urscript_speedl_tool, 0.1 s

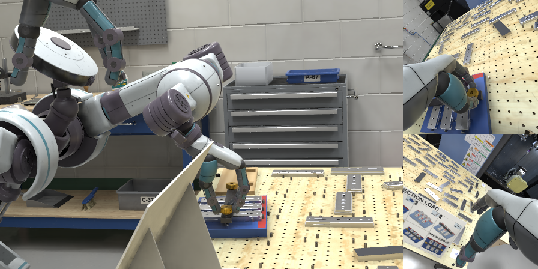R -191 78 903, 0 100 0, 98 0 -22, 119, tips 21 -14 152, 30 130 154, 6 130 155. L 29 447 1443, 0 100 1, -97 1 -23, 19, tips 23 -37 153, 34 -79 154, 9 -74 154. Camera 521, -1 19 98, 100 6 0

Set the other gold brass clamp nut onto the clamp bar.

speedl(in_tool([-0.002, -0.003, 0.000, 0.00, 0.00, 0.00]), a=5) # right
rq_move(0) # right
set_thumb([0.000, 0.000, 0.000]) # right
set_index([0.000, 0.000, 0.000]) # right
set_middle([0.000, 0.000, 0.000]) # right
speedl(in_tool([0.003, 0.000, 0.004, -0.03, 0.00, 1.98]), a=5) # left
rq_move(246) # left
set_thumb([0.000, 0.000, 0.000]) # left
set_index([0.000, 0.000, 0.000]) # left
set_middle([0.000, 0.000, 0.000]) # left
